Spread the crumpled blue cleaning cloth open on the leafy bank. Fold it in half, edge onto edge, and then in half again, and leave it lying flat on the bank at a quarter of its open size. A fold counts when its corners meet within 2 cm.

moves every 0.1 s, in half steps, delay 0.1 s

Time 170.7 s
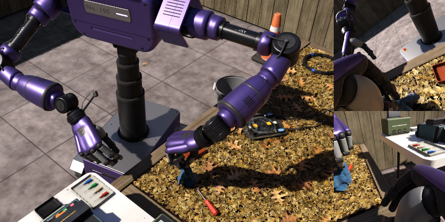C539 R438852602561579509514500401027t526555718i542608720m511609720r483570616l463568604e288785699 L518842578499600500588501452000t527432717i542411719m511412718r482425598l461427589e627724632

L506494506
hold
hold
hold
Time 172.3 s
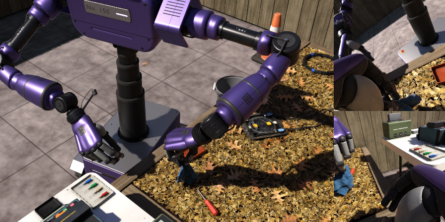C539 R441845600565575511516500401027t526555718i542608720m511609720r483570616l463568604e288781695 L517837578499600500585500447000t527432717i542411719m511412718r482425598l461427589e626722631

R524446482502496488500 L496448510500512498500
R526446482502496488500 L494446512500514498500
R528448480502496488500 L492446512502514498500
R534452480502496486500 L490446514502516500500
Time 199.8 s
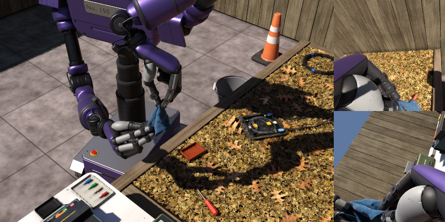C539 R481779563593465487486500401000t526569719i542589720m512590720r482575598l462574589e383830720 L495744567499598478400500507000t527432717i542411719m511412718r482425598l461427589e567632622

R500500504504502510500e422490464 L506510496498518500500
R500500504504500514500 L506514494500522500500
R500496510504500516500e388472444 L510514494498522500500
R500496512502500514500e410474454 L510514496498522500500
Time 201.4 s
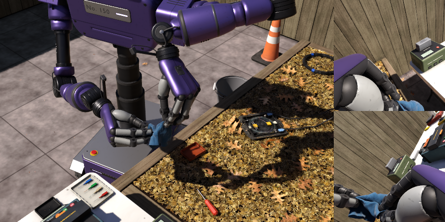C539 R481785567597514478477511403000t526569719i542589720m512590720r482575598l461574589e360827710 L502763559478596484438499579000t527432717i542411719m511412718r482425598l461427589e614675629

R506502510508498514500e458468456 L518526500494520504500e540574510
R504502510508498512500e458468458 L518524502494516504500
R504502508504498510500e466474464 L522518502496510502500
R506500506502498508500e472478470 L522512502498506502500e512570496
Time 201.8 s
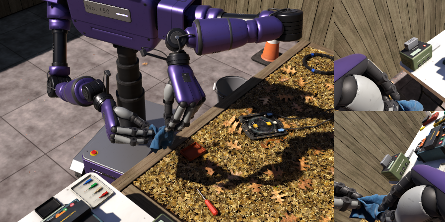C539 R481787569595522478475515404000t526569719i542589720m512590720r482575598l462574589e356823705 L504768559473595485450499586000t527432717i542411719m511412718r482425598l461427589e624695633

R504498504502498504500 L518508504498504500500e508558496
R502498504502498504500e478480478 L516510504498504500500e500536496
R504500506502498504500e478480476 L510512504498506500500
R502500506504498506500e480480478 L506510502498508502500
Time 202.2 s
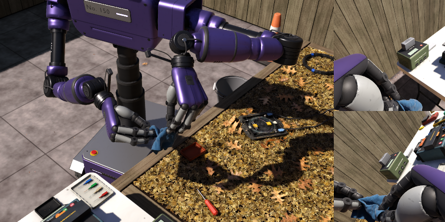C539 R482787569594526479474515405000t526569719i542589720m512590720r482575598l462574589e354821702 L505770558471595485454500589000t527432717i542411719m511412718r482425598l461427589e627722632

R502500506504498506500e482482478 L510510502498508502500e496554500
R504498504502500504500e482482478 L512512502498508502500e490566500
R504500504502500506500e482480478 L508516504500508502500e484576500
R502502506506500508500e478472472 L506520504498512504500e484580514
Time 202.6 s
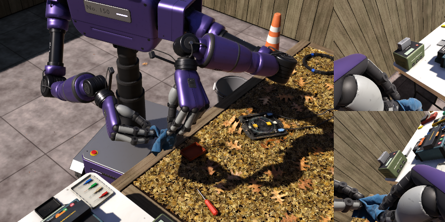C539 R482788570593531479473517405000t526569719i542589720m512590720r482575598l461574589e351818698 L506773558469594487461499592000t527432717i542411719m511412718r482425598l461427589e624752634

R504500508508500510500e472462462 L510524502498516504500
R504502508508500514500e468456456 L514530502498518504500
R504502508510498516500e468444448 L516534502496522506500
R506502510512498518500e466434440 L516540502496526508500
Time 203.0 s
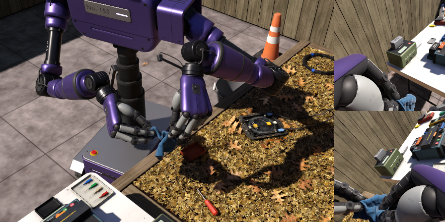C539 R482789571590539481471521407000t526569719i542589720m512589720r482575598l461574589e346810690 L508780558464593492475499597000t527432717i542411719m511412718r482425598l461427589e621774646

R510500514514500518500e468422434 L520544504496528512500
R510502514518502520500e474414432 L522548508496526514500
R512502516518502520500e482408432 L524550514496526518500
R514502518520500520500e490406432 L524552518498524520500
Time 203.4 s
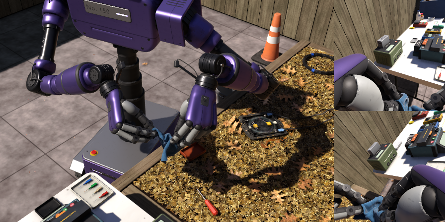C539 R483791573585550483466527410000t526569719i542589720m512589720r482575598l461574589e343799681 L511788559456590498495500600000t527432717i542411719m511412718r482425598l461427589e618790662

R516504518520502520500e500404436 L524554522500522522500
R518504518522504520500e510402440 L524556524502522524500
R518500520522504520500e516404446 L522552526502520524500
R516500520520502518500e516408454 L520550524504518522500
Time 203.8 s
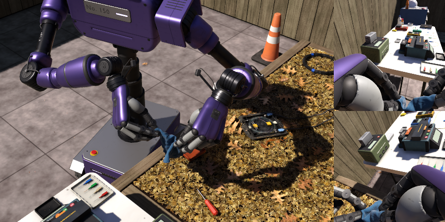C539 R486793577577562488458535416000t526569719i542589720m512589720r482575598l461574589e343780668 L515799564442581509515500599000t527432717i542411719m511412718r482425598l461427589e612805682

R514502516518502514500e514420464 L516544520504516518500
R512500512514500510500e514440474 L512532516504512514500
R508500510512500508500e510456482 L510522514504508510500
R506498508508498506500e504464488 L508514510504506506500
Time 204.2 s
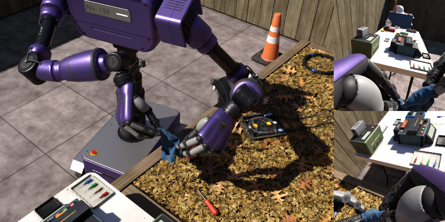C539 R488794580571570494453541422000t526569719i542589720m512589720r482575598l461574589e347764660 L517808569433572518527501596000t527432717i542411719m511412718r482425598l461427589e606811692

R504498506504498504500e498476492 L504508506
hold
hold
hold
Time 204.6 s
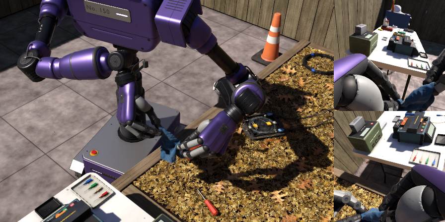C539 R489794581570571496452542423000t526569719i542589720m512589720r482575598l461574589e348758658 L518809570432571520529500596000t527432717i542411719m511412718r482425598l461427589e605812694

hold
hold
hold
hold
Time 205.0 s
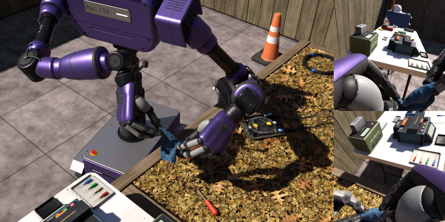C539 R489794581570571496452542423000t526569719i542589720m512589720r482575598l461574589e348758658 L518809570433571520529500596000t527432717i542411719m511412718r482425598l461427589e606812693

hold
hold
hold
hold
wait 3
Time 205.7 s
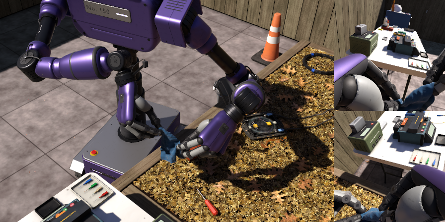C539 R489794581570571496452542423000t526569719i542589720m512589720r482575598l461574589e348758658 L518809570433571520529500596000t527432717i542411719m511412718r482425598l461427589e606812693

hold
hold
hold
hold
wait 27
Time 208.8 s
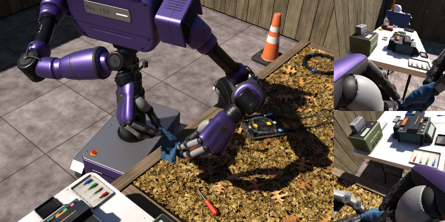C539 R489794581570571496452542423000t526569719i542589720m512589720r482575598l461574589e348758658 L518809570433571520529500596000t527432717i542411719m511412718r482425598l461427589e606812693

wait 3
L502498502500500502500t501490496i498502498m500501498r500500502l501501502
Lt500503499i499489501m500489500r500502507l502504505
L504498502500500502500t500514500i499490499m500482500r500504515l502505510
L510500500500500504500t499518502i500481501m500480502r500503512l501503511
L520500498502500506500i501485501m500486502r500501508
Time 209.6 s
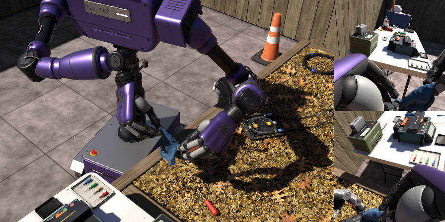C539 R489794581570571496452542423000t526569719i542589720m512589720r482575598l461574589e348758658 L518809570432570520529500596013t527439717i541401718m511398718r483429609l463432597e605812694

L532502496504500512500m500494501r500500504l500499505
L542502494504502516500i500497500m500498500l501500503
L550508492506500518500
L552514492508500520500
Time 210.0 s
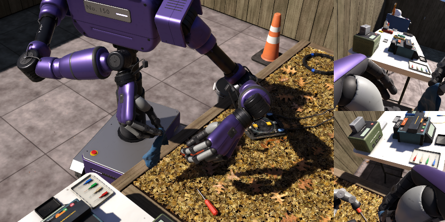C539 R489794581570571496452542423000t526569719i542589720m512589720r482575598l461574589e348758658 L525809568426563522529501596034t526448718i541388719m511388719r483429615l463432604e604814695

L542530498508500524500
L532544504508500526500
L520560512510500526500
L512566516510500526500
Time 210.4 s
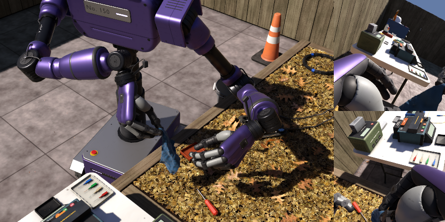C539 R489794581570571496452542423000t527569719i542589720m512589720r482575598l461574589e348758658 L533817569414544526529501596034t526449718i541388719m511388719r483429616l463432605e596820697

L506566518510500526500
L504556516508498522500
L504540512506498514500
L502522508504500506500
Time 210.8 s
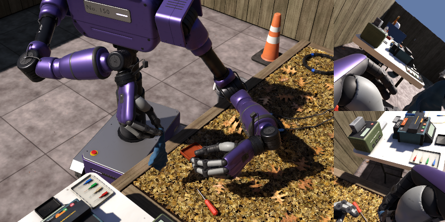C539 R489794581570571496452542423000t526569719i542589720m512589720r482575598l461574589e348758658 L534828572407526527528501596034t526449718i541388719m511388719r483429616l463432605e587826701

L500508502
L500500500
hold
hold
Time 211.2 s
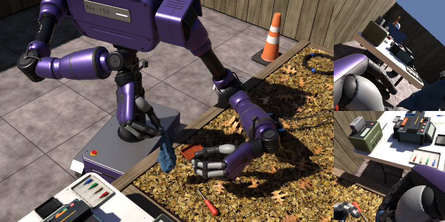C539 R489794581570571496452542423000t527569719i542589720m512589720r482575598l461574589e348758658 L534830572407525528529500596034t526449718i541388719m511388719r483429616l463432605e587827700

hold
hold
L500500502
hold
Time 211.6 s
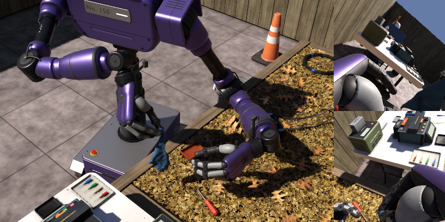C539 R489794581570571496452542423000t527569719i542589720m512589720r482575598l461574589e348758658 L534830572408526528529500596034t526449718i541388719m511388719r483429616l463432605e588826700

L500500500
hold
hold
hold
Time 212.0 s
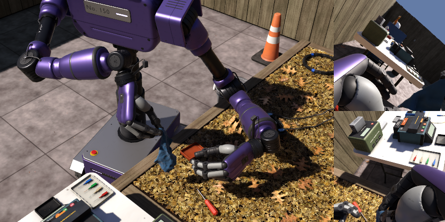C539 R489794581570571496452542423000t527569719i542589720m512589720r482575598l461574589e348758658 L534830572408526528529500596034t526449718i541388719m511388719r483429616l463432605e588826700

hold
hold
hold
hold
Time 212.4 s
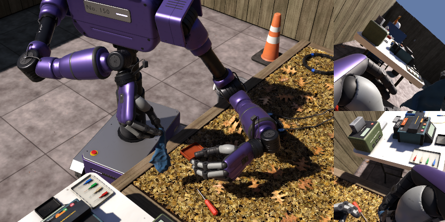C539 R489794581570571496452542423000t527569719i542589720m512589720r482575598l461574589e348758658 L534830572408526528529500596034t526449718i541388719m511388719r483429616l463432605e588826700

hold
hold
hold
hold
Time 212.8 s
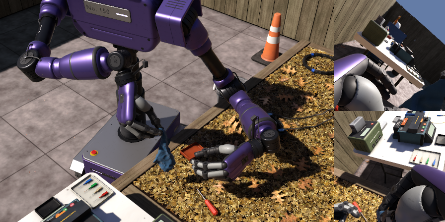C539 R489794581570571496452542423000t527569719i542589720m512589720r482575598l461574589e348758658 L534830572408526528529500596034t526449718i541388719m511388719r483429616l463432605e588826700

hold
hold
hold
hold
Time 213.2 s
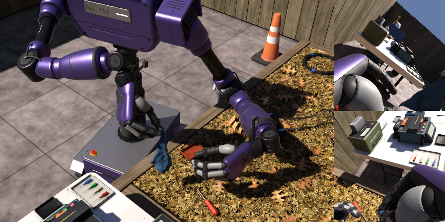C539 R489794581570571496452542423000t527569719i542589720m512589720r482575598l461574589e348758658 L534830572408526528529500596034t526449718i541388719m511388719r483429616l463432605e588826700

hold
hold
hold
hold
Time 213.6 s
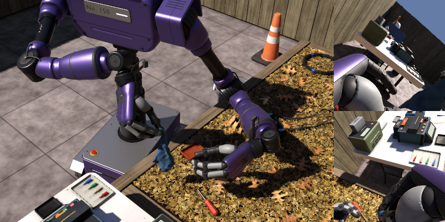C539 R489794581570571496452542423000t527569719i542589720m512589720r482575598l461574589e348758658 L534830572408526528529500596034t526449718i541388719m511388719r483429616l463432605e588826700

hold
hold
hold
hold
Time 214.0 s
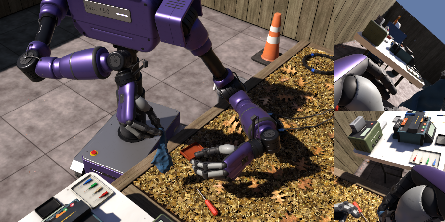C539 R489794581570571496452542423000t527569719i542589720m512589720r482575598l461574589e348758658 L534830572408526528529500596034t526449718i541388719m511388719r483429616l463432605e588826700

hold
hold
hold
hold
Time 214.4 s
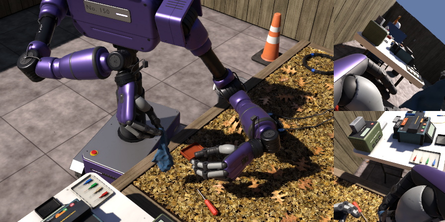C539 R489794581570571496452542423000t527569719i542589720m512589720r482575598l461574589e348758658 L534830572408526528529500596034t526449718i541388719m511388719r483429616l463432605e588826700

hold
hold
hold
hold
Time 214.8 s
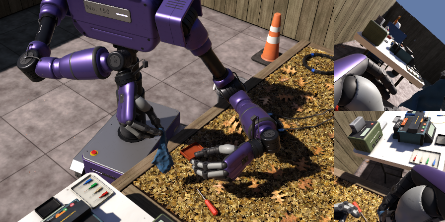C539 R489794581570571496452542423000t527569719i542589720m512589720r482575598l461574589e348758658 L534830572408526528529500596034t526449718i541388719m511388719r483429616l463432605e588826700

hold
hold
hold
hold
R498498502500504500500e492494500 L498496504500498500500
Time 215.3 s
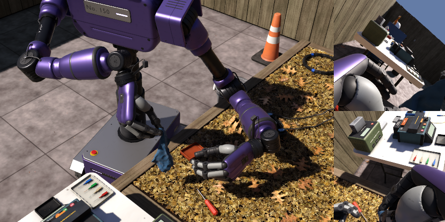C539 R489794581570571496452542423000t527569719i542589720m512589720r482575598l461574589e348758658 L534830572408526528529500596034t526449718i541388719m511388719r483429616l463432605e588826700

R496500502500506500500e490484496 L494496506500496500500
R492500504500512500500e490482496 L486494508498492500500
R490502504500516500500e492482496 L480492512498486498500
R486500502500522500500e492470494 L474488516500482498500
